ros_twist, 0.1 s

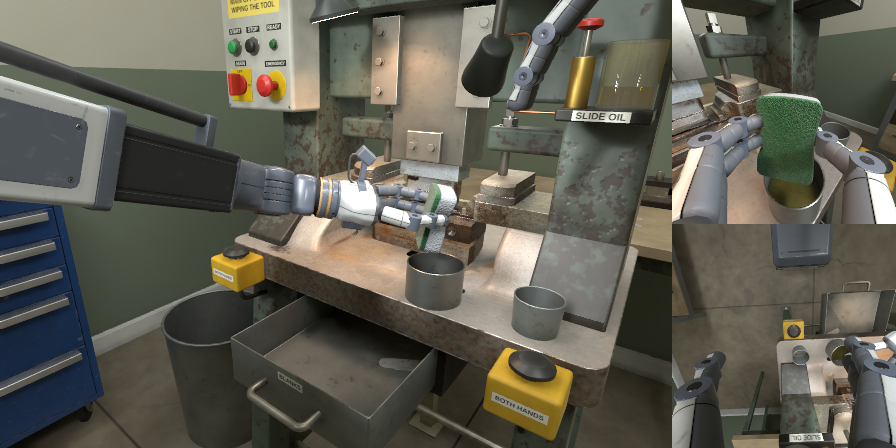R 589 -171 321, 0 0 -100, 0 100 0, 126, tips 0 -75 146, 12 74 147, -12 74 147. L 741 56 143, 71 -68 -16, -70 -71 -9, 45, tips 0 33 146, 12 -29 148, -12 -29 147. Camera 180 -207 329, 74 59 -33, 62 -78 0

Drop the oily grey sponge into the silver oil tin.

right_twist: {linear: {x: 0.000, y: 0.000, z: 0.000}, angular: {x: 0.00, y: 0.00, z: 0.00}}
right_gripper: {position: 0.126}
right_thumb: {thumb_x: 0.000, thumb_y: 0.000, thumb_z: 0.000}
right_index: {index_x: 0.000, index_y: 0.000, index_z: 0.000}
right_middle: {middle_x: 0.000, middle_y: 0.000, middle_z: 0.000}
left_twist: {linear: {x: -0.001, y: -0.022, z: -0.016}, angular: {x: -0.47, y: -0.15, z: 0.12}}
left_gripper: {position: 0.030}
left_thumb: {thumb_x: 0.000, thumb_y: 0.000, thumb_z: 0.000}
left_index: {index_x: 0.000, index_y: 0.000, index_z: 0.000}
left_middle: {middle_x: 0.000, middle_y: 0.000, middle_z: 0.000}
